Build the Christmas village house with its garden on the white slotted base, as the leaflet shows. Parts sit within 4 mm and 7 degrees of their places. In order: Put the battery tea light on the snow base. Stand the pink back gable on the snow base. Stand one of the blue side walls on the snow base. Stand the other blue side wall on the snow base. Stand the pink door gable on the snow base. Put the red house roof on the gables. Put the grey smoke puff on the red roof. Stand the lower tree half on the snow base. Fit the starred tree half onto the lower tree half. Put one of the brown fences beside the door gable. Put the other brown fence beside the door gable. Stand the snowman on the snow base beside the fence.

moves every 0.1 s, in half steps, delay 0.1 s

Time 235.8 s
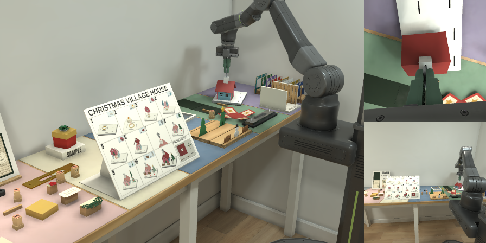C520 R561641830500600500596500472002e594541753

R505482497509500523500
R507486495506500518500
R503494497
hold
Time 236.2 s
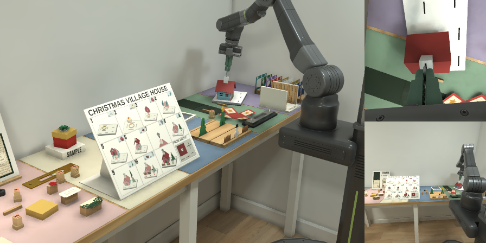C520 R562639830489599504595512472002e598537751

hold
R503506497
R503512497
R500512497498500499500
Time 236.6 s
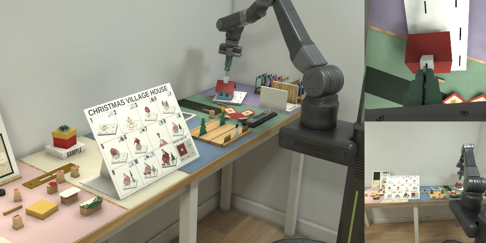C520 R562640830489599504595512472002e598537752

R500506497498500496500
R500504497498500490500
R498506499497500485500
R496508499496500486500
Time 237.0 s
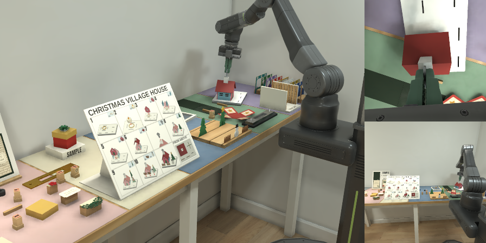C520 R562642830493600503596508472002e597539752

R498508499498500490500
R501506498
hold
hold
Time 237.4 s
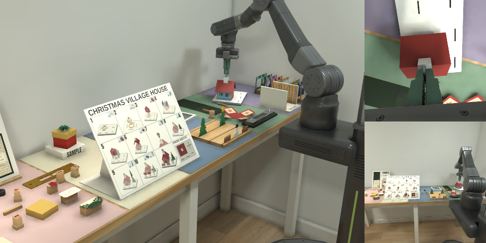C520 R561644830500600501596500472002e594542754

R500500497500500500514
hold
hold
hold
hold
